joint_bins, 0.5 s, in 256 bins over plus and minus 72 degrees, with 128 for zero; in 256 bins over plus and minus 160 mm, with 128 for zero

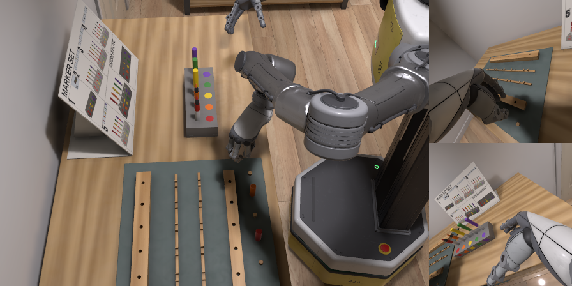R joints 30 81 -40 117 -87 28 -104, 526 -187 139, -2 90 -43, 91 -16 -38, 104, tips 9 -10 133, 25 112 135, 6 113 135, -11 113 131. L joints 102 76 -103 126 -108 91 -50, 489 320 131, -1 -1 -100, -50 -87 1, 24, tips 15 -30 135, 26 -71 136, 7 -71 135, -11 -43 71. Torso joints 659. Base. Camera 460 1104 1145, 8 -62 -78, -99 -13 0

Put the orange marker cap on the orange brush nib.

128 128 128 128 128 128 128 255 128 128 128 128 128 128 128 128 128 128 128 128 117 133 121 130 123 128 150 61 128 128 128 128 128 128 128 128 128 128 128 128 128 128 128 128
